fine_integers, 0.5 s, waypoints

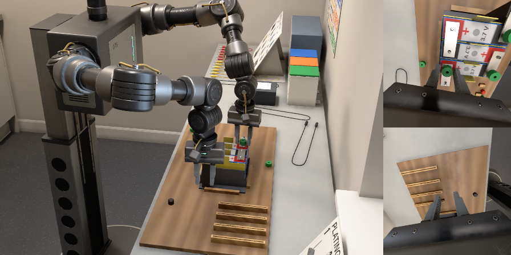R 497 -294 188, 0 0 -100, -99 -16 0, 31. L 549 45 141, 0 0 -100, -100 2 0, 31. Base. Camera 798 -1446 1009, -25 84 -48, 96 28 -1
49728,-29439,18761,23907,-20352,57,3134,54892,4507,14123,21996,-22407,-16,3144,0,0,0

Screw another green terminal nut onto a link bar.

49717,-29411,18777,23906,-20351,62,3134,55078,4629,15372,22862,-21522,-23,3844,-1,0,5
